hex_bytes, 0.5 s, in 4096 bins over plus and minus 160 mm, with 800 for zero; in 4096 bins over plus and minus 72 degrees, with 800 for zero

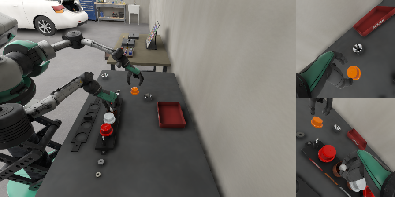R -175 532 635, 1 100 0, 97 -1 23, 15, tips 19 32 124, 23 65 126, 6 59 124, -10 43 56, -22 42 51. L -67 518 896, 0 100 1, -100 0 -2, 54, tips 15 -12 124, 24 -81 125, 6 -82 125, -10 -40 66, -21 -39 60. Base. Camera 596, 3 58 81, 100 -5 0

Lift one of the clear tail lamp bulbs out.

7F78187CD7FF7F82CDFF27F67DF8157FE8038028007F58088008008008008008008008008008008008006EB800800800800800800800800800800800800800800800800800800
